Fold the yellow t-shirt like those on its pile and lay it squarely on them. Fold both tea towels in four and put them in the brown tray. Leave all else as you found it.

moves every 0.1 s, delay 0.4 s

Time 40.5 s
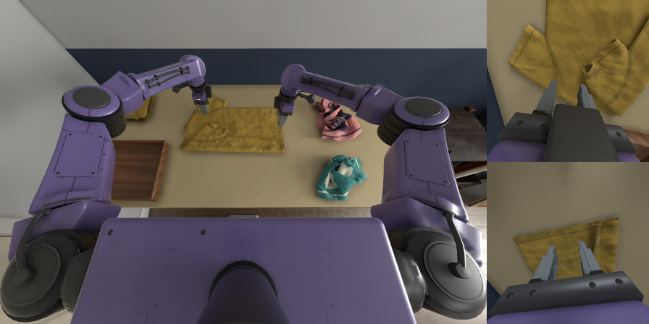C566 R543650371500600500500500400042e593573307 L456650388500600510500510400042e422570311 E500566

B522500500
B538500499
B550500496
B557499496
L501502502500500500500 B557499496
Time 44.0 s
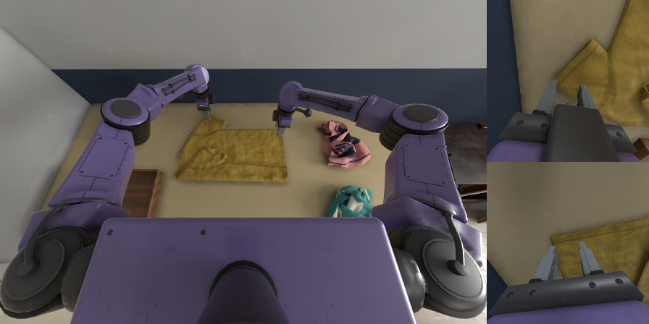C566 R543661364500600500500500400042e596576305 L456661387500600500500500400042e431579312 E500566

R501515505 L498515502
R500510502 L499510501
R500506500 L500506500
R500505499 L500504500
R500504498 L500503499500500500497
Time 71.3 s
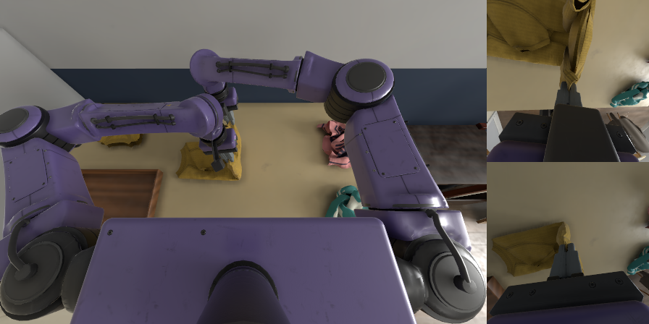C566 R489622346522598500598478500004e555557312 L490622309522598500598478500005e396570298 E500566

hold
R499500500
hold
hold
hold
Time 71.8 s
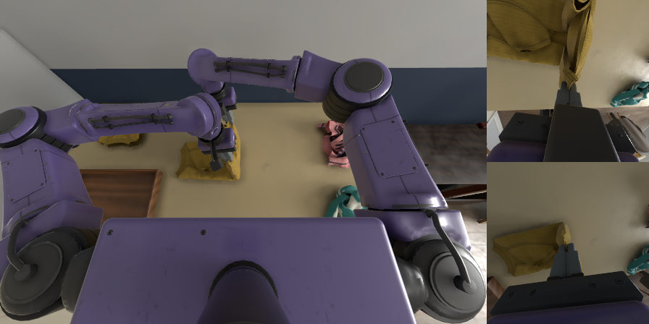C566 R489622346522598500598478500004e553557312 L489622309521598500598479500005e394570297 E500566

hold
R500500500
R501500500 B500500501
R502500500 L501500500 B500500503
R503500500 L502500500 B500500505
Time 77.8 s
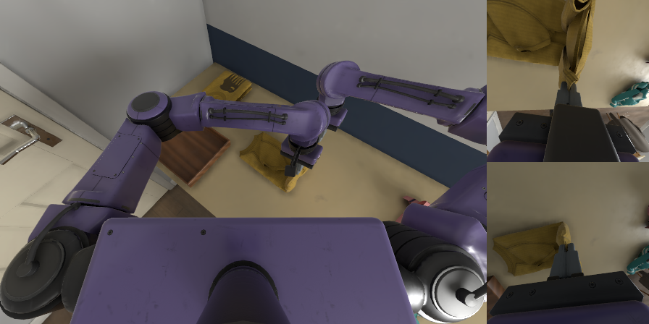C566 R567623328517598487577478440004e621554282 L544623299517598487577478440005e451574312 E500566

hold
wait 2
R487499509498500498500 L487499509498500498500
R474499519497499497500 L475499519497499496500
R464500527496499495500 L465500527495499494500e456512503
R462503529496500495500 L463502528495499494500e458516500
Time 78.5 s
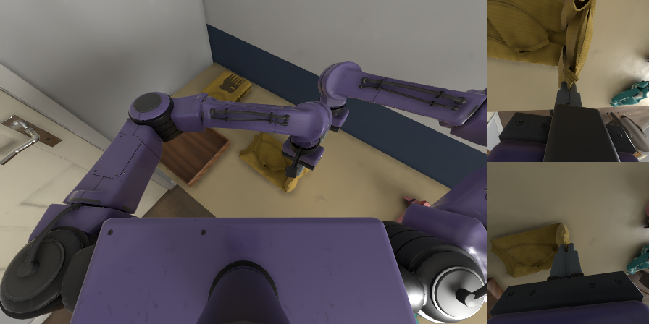C566 R568623327518597486577478440004e621554281 L545623298517598487577478440005e452574312 E500566

R465505527496500494500 L466505527495500494500e460519497
R469507524496500495500 L469507524496500495500e464517495
R471510523497500495500 L472510524496500495500e465518493
R470513523497500495500 L471512523496500495500e468517492
R470515523497500495500 L471515523496500495500e471517491
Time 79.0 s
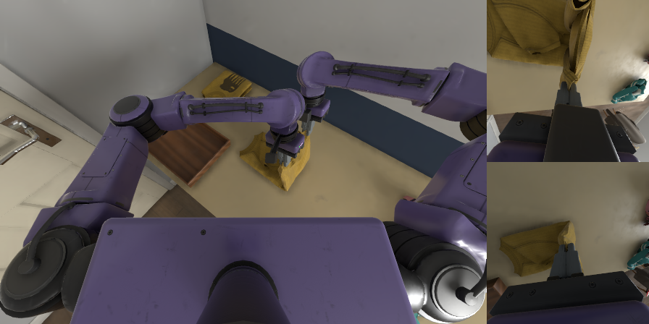C566 R557623336523595481576470442004e610551293 L534623306524596482576470442005e440577312 E500566

R471517523497500495500 L472517522496500496500e474517490
R474519521497500496500 L474520521497500496500
R477521519497500496500 L476521519497500496500
R479523517498500497500 L478523518497500496500
R479525517498500497500 L479525517497500497500
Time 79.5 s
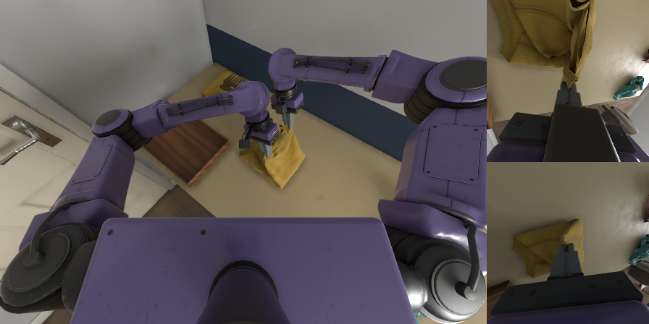C566 R544628346531592476573461444004e590552306 L521628317531592476573461444005e425585310 E500566

R481527515498500497500 L481527515498500497500e489517490
R483528514498500497500 L483528514498500497500e491517490
R486530512499500497500 L485530511e493518490
R488531510499499498500 L488530510498500498500e496516491
R491532508 L490532508499500498500
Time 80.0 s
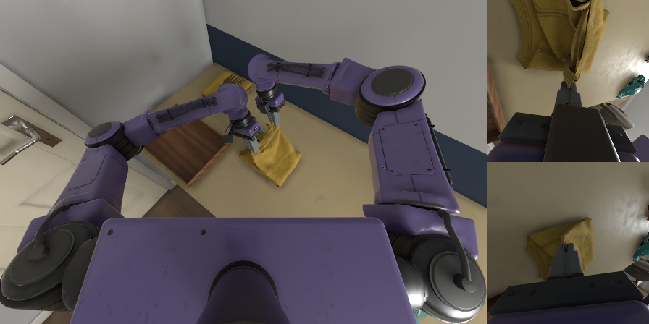C566 R534637354536589472570455445004e571560313 L511638325535589472571455445005e416592305 E500566

R493531506499500499500 L492530507
R496522504 L495522504
R498512502500500499500
L499503500
hold
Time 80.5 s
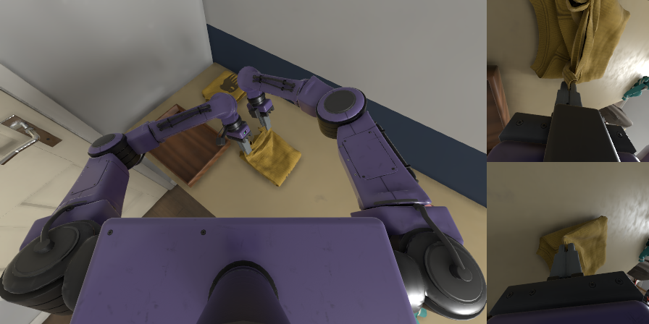C566 R527652359539587470569451447004e554575313 L505652330539587470569451446005e414600301 E500566

hold
hold
hold
hold
hold
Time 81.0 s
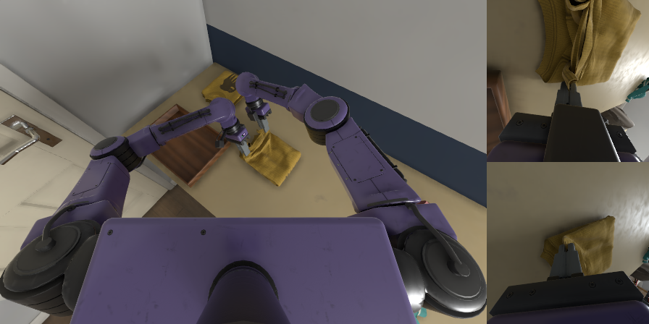C566 R527655360539587470569450447004e551578312 L504655331539587470569451446005e413601300 E500566

hold
L500499500499500499500
hold
L500500500
hold
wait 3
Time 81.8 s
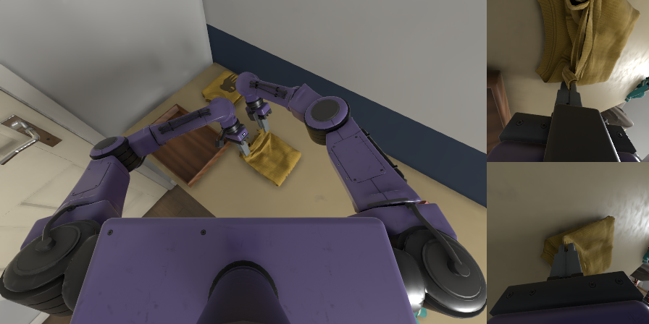C566 R527655360539587470569450447004e551578312 L504655330539587470568450447005e413601300 E500566

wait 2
R501505499 L501505499
R502510498 L501510499501500501500
R502514498500500501500 L502514499e504508497
R502515498501500501500 L502515499
R503516498 L502515498
R502515498501500501510 L501514498501500501510
R500509499502500502506 L500510500502500502505
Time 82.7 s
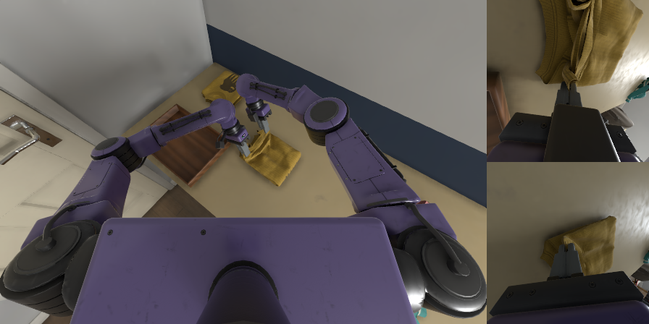C566 R527657359539587470569450447004e551579312 L504657330538587470569451446005e414602300 E500566

R497503501503500504505e512499502 L498504503503500504512
R496499502504500505500 L497499504504500505500
R495498503504500506514 L496498504504500506512
R494498504506500508500 L495498505506500508500
R493499505508500510512 L493499506507500509512
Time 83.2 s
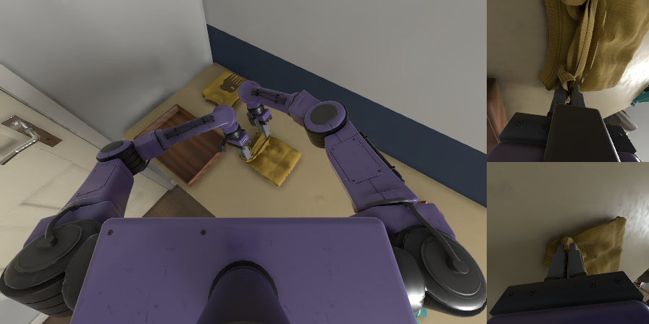C566 R528663359537588471570453446010e552581312 L505663330537588471570453446011e415604299 E500566

R492499505509500511500 L492499506509500511500
R492499505509500512512 L492499506509500512512e504492505
R492499506509500512500 L492499506510500512500
R492499506508500512500 L493499506509500511500
R494499504506500508500 L495500504506500508500
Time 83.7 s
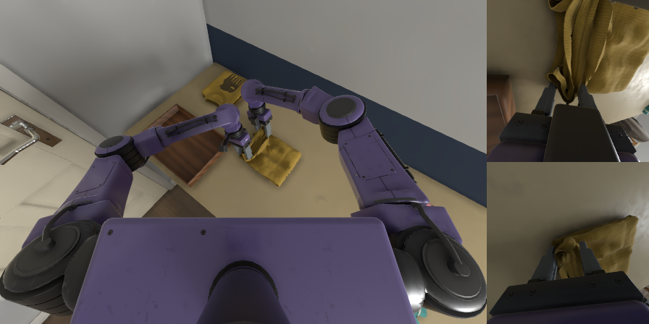C566 R525662360527594479574466443044e559578313 L503662332527594479574465442044e416601301 E500566

hold
L499500501
hold
hold
hold
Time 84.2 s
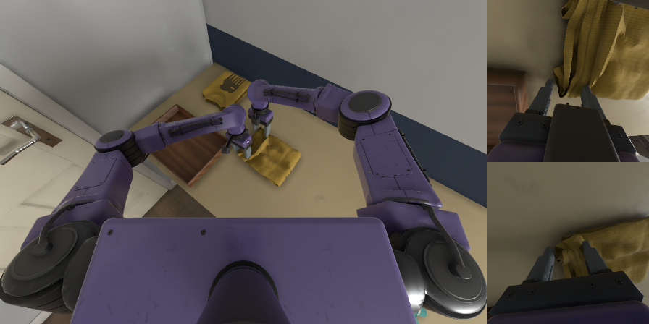C566 R522662363512599491578485440056e570574313 L500662335512599491578485440056e418598304 E500566

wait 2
R499504500 L499504500
R497509500 L499508501
R497512500 L498512502
R496512500 L498512502500500499500
R498511500 L499511501
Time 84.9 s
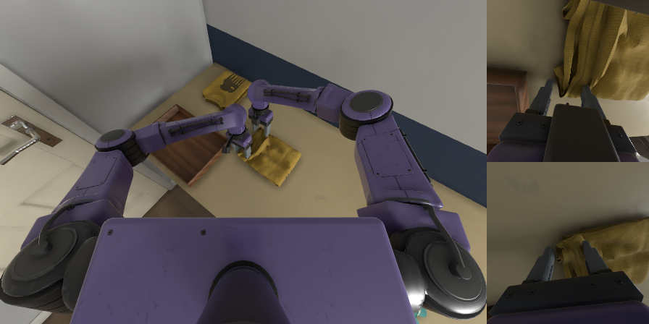C566 R522662363512599491578485440056e570575313 L500662335512599491578485439056e418598304 E500566

R499511500499500499500 L500510501
R500510500 L500509500e502507497
R500509500 L500509500
R501506499 L501506499
R502504498500500499494 L502505498499500499494
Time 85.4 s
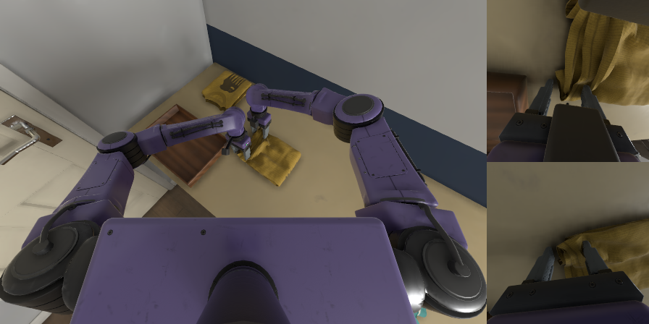C566 R521667363512599490578484440056e567578313 L499667335513599490578484439056e418599303 E500566

R503504497499500499500 L503505497
R504504497498500498489 L504505496497500498489
R505504497 L505505496
R505504497498500498494 L506505496498500498494
R506504496 L507505495498500497500
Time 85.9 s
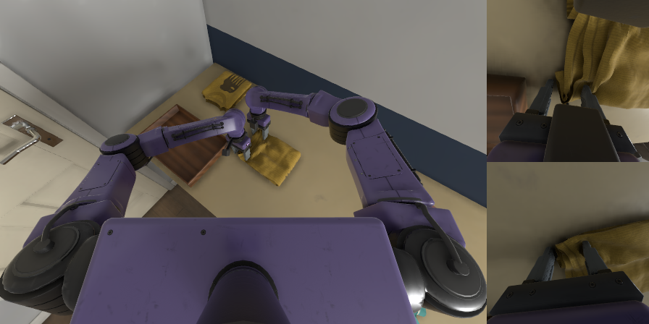C566 R521669363513599490578483440050e566579313 L499668336513599491578484440050e419601303 E500566

R505503496498500498494 L507504495497500497493
R506504496e504504499 L507505494
R505503497498500498494 L506504495497501498494
R506503497 L507504495498501497500
R505503497498500498495 L507504496498501498493
